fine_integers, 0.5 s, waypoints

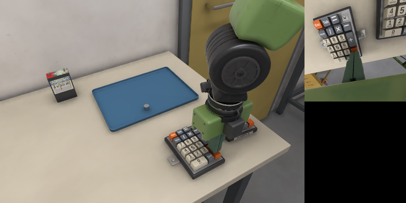R 625 101 32, 0 0 -100, -73 -69 0, 0. Base. Camera 655 434 452, 24 -72 -65, -96 -28 -5
62458,10143,3204,-28842,12422,-56,0,0,0,0

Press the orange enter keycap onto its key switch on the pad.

62437,10145,1247,-28860,12430,-47,0,3,-2,5
